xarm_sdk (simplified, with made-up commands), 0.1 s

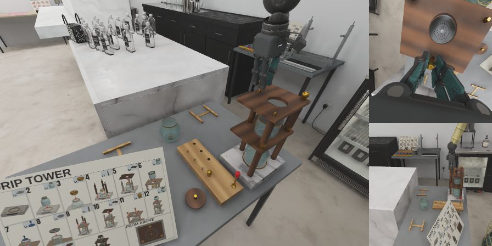R 520 -507 1131, -4 -11 -99, 45 89 -12, 17. Camera 480 78 1382, 39 -67 -64, -87 -50 0
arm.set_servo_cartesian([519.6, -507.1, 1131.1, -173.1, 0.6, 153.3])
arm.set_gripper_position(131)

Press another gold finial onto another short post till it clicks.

arm.set_servo_cartesian([517.1, -505.3, 1127.7, -173.1, 0.6, 153.3])
arm.set_gripper_position(0)
